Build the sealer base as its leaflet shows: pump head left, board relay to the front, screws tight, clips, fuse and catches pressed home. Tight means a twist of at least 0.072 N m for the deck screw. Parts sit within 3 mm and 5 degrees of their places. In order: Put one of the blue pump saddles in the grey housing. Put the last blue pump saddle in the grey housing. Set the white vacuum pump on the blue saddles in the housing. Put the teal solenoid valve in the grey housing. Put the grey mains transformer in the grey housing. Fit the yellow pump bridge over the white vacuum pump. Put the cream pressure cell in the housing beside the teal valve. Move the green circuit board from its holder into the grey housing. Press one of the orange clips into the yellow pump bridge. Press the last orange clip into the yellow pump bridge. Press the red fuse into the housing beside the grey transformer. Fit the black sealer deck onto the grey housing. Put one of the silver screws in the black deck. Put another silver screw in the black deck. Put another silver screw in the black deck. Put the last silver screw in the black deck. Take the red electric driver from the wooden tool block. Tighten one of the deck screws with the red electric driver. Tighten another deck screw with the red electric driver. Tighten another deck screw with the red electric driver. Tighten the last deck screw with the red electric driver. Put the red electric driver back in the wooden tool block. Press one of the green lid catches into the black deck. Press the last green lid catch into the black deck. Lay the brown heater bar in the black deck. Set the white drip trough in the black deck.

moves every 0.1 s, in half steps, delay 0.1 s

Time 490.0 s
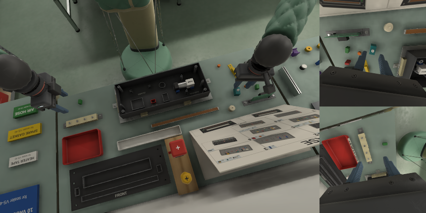C569 R396630309500600500475500597060e287578374 L568650330500600500400500504036e623573443

L497528501499496497500
L497536501500496500500
L498536499
L499534502
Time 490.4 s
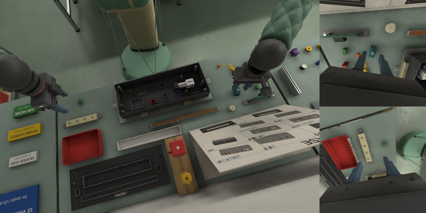C569 R396630309500600500475500597060e287578374 L568655330500600500400500502036e623574442

L499526502
L499514502
hold
hold
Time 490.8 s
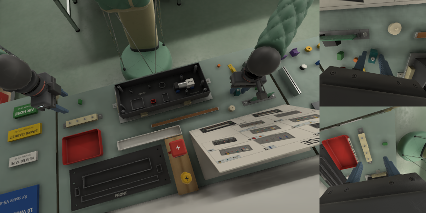C569 R396630309500600500475500597060e287578374 L568662330500600500400500502036e623576441

hold
L497496501500500500464
hold
hold
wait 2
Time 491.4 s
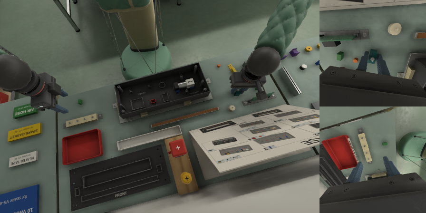C569 R396630309500600500475500597060e287578374 L568662330500600500400500502019e622576440

hold
L497482503
L497462503498498499500e495486490
L480436501500496500500
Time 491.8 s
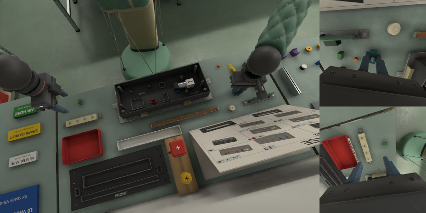C569 R396630309500600500475500597060e287578374 L568660330500600500400500502019e623576441

L451414499500494500500
L418418498501492498500
L388438493501490498500e472466430
L367464492500488500500e463462414
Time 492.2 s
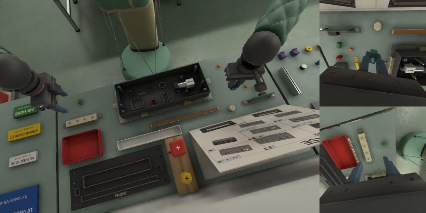C569 R395630309500600500476500597060e287578374 L555645329501600500400501497019e621571438

R499498502 L364484493502488501500e457466408
L363492495501486503500e447470400
L365496496499486502500e442474400
L366500494499488502500e437480398
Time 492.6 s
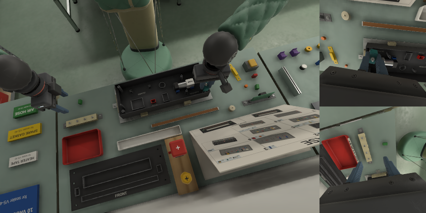C569 R396630309500600500475500597060e287577374 L527642327501600500401501487019e613563421

L362504494499488502500e429482396
L368518495500488500500e425492396
L379536494500490500500e422504399
L406552496499492502500e436512419
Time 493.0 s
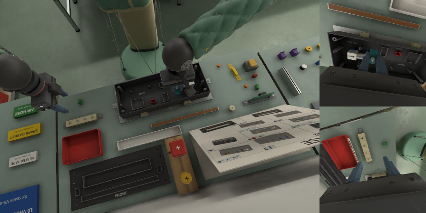C569 R396630309500600500475500597060e287577374 L499645326501600501402501478019e600559401

L451554499
L487540502497498501500
hold
L501500503
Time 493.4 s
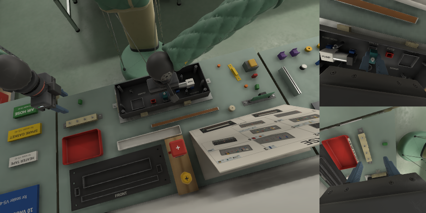C569 R396630309500600500475500597060e287577374 L489655325500600500403500475019e591562390

hold
hold
hold
hold
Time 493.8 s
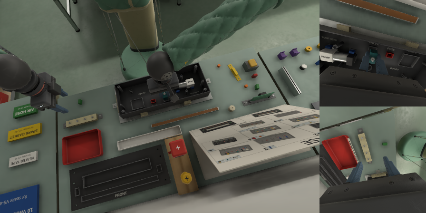C569 R395630309500600500476500597060e287577374 L489655325500600500403500475019e591562390

L502498501
L502500501
hold
hold
L499496502
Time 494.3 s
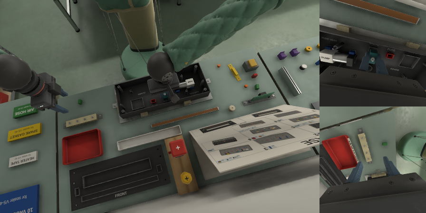C569 R396630309500600500475500597060e287577374 L490656325500600500403500475019e591562390

hold
L501500503
L503504503502500501500
L501508503
L499510502
L499510502
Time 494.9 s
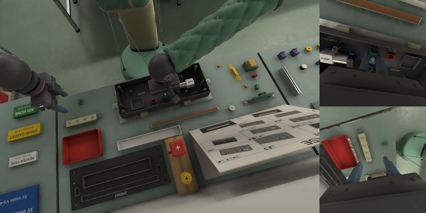C569 R396630309500600500475500597060e287577374 L490657325500600501403500475019e591563390

L499510502
hold
hold
hold
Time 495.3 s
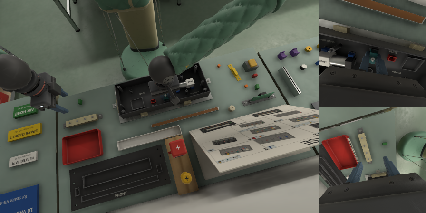C569 R396630309500600500475500597060e287577374 L490659325500600500403500475019e591564390

hold
L499498502500500500533
L499496502
hold
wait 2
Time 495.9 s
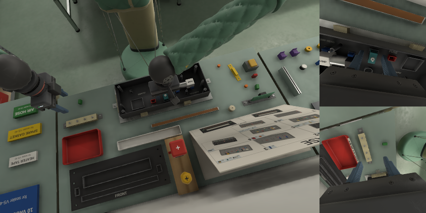C569 R396630309500600500475500597060e287577374 L490659325500600501403500475052e591564390

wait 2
L501478503
L503458503
L520436509e509478516
L544426518e525474537
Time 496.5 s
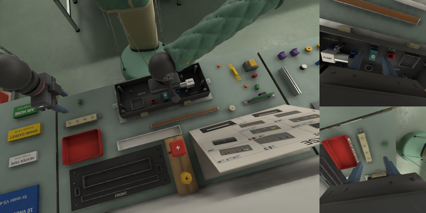C569 R396630309500600500475500597060e287577374 L491654325500600501403500475052e592563391

L578440532e551490565
L606462543e567510586
L616482544e568522593
L618490545e563526595
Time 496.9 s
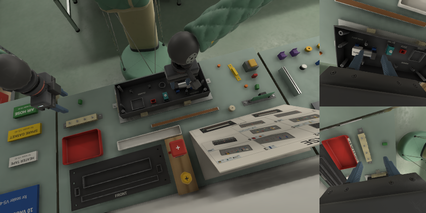C569 R396630309500600500475500597060e287577374 L509643332500600500403500475052e604560406

L618496545501502498500e558530598
L618498545e552534597
L617498547e547538600
L619494547e543538605
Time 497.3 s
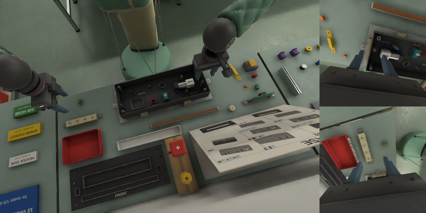C569 R396630309500600500476500597060e287577374 L534643341500600500403500476052e618566430

L615496546e534536600
L620498545
L620498545
L617500547500502500500
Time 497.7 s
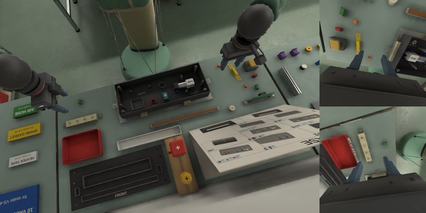C569 R396630309500600500476500597060e287578374 L560643351500600500403500476052e626576455

L617506547
L610514544
L580524533
L550528520
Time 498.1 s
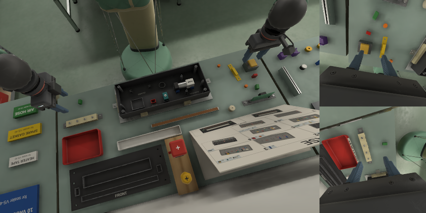C569 R396630309500600500476500597060e287578374 L584645360499600500403499477052e629586477

L523518508
L505504504501500498500
hold
hold
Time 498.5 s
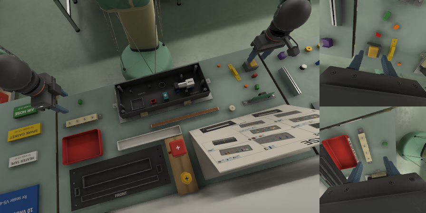C569 R396630309500600500476500597060e287578374 L589649362500600501403500477052e629588482

hold
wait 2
L496494501
hold
hold
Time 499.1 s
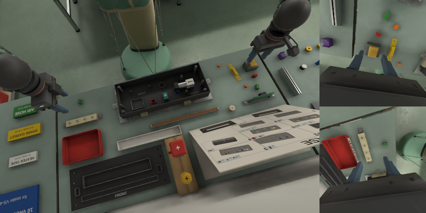C569 R396630309500600500475500597060e287578374 L588649362500600500403500477052e629588481

hold
L499496502500500500514
hold
hold
hold
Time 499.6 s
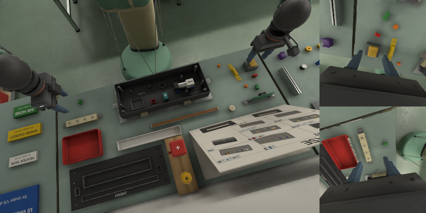C569 R396630309500600500475500597060e287578374 L588649362500600501403500477066e629588481

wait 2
L499506504
L499524504498498499500
L497536503
L497538503
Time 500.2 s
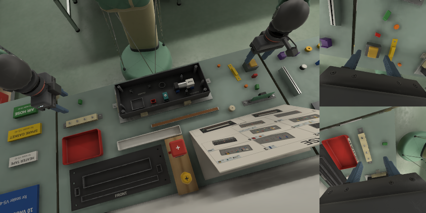C569 R396630309500600500475500597060e287578374 L588651362500600500403500476066e629588482

L497538501
L499534502
L499524502
hold
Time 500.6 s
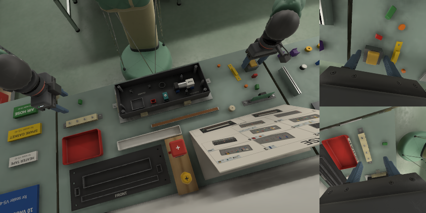C569 R396630309500600500475500597060e287578374 L588660362500600500403500476066e629588481

hold
L499496504
hold
hold
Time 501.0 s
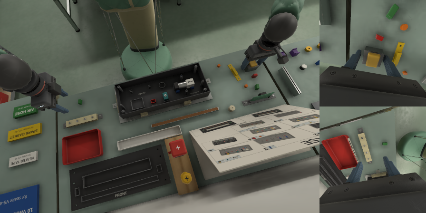C569 R396630309500600500475500597060e287578374 L588661362500600500403500476066e629588481

L497496501500500500460
L497496501500500500460
L497496501500500500460
hold
L499496502500500500460
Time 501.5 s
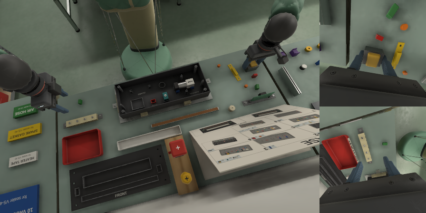C569 R396630309500600500475500597060e287578374 L588662362500600500403500476050e629588481

L499496502500500500490
L499492502500500500490
L497474501500500500490
L492448499
L467422492
L437406481
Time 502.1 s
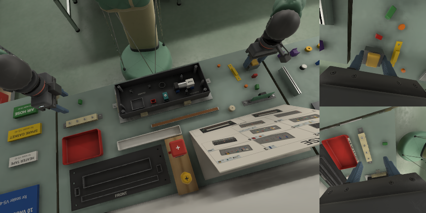C569 R396630309500600500475500597060e287578374 L588657362500600500403500476050e629588481

L403418469
Re511504493 L384448462e491450397
L371474458500500500500e483440381
L371484458
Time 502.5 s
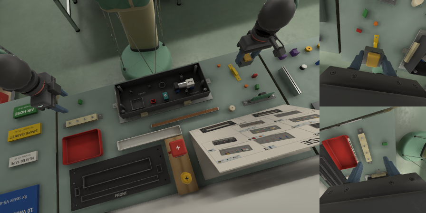C569 R395630309500600500476500597060e287578374 L573643357500600500403500476050e628582467

L366492458
L366492458
L366494458e452450363
L368496459e443452364
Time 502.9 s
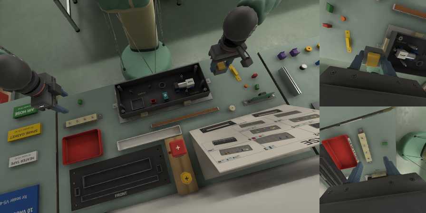C569 R396630309500600500475500597060e287578374 L542641346500600500403500476050e623570443

L368494459e434458365
L368494459e428464370
L369494457e417470370
L365494455e408472371
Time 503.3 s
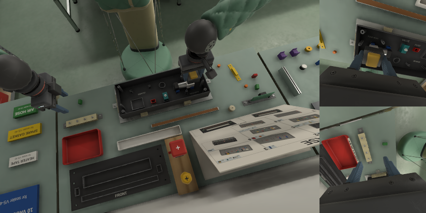C569 R396630309500600500475500597060e287578374 L518641338500600500403501476050e610561417

L368496459e405480381
L370494459497498501500e400486387
L368498459e392492388
L371508457e389498396
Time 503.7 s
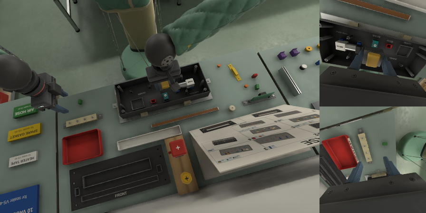C569 R396630309500600500475500597060e287578374 L487641328500600500403500475050e591555392

L376526459e389512402
L393544466e400526417
L435552479e433532444
L475548493
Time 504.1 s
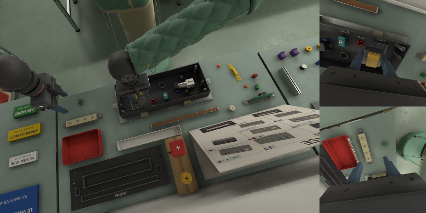C569 R395630309500600500475500597060e287578374 L461647319501600500403501475050e570556373

L498526499
L504506501
L502496501500500500500
hold
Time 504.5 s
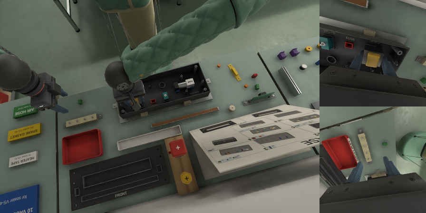C569 R395630309500600500475500597060e287577374 L458655318500600500403500475050e566559370

hold
hold
L504496501
L506496502
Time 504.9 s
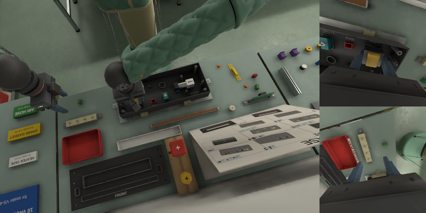C569 R395630309500600500476500597060e287578374 L458655318500600500403500475050e566559370

hold
hold
hold
L501500503
